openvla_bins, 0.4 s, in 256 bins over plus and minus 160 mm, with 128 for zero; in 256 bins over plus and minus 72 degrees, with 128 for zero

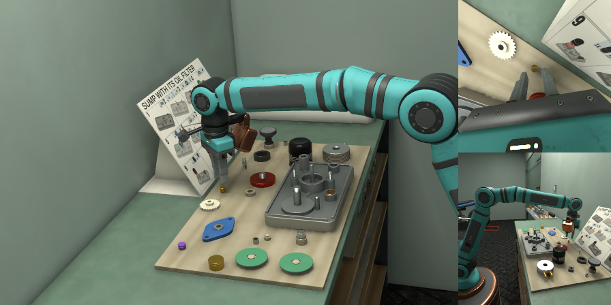R -22 63 1645, 10 91 41, -43 -33 84, 28. Camera 788, -10 -91 -41

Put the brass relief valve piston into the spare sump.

130 139 133 128 128 128 66
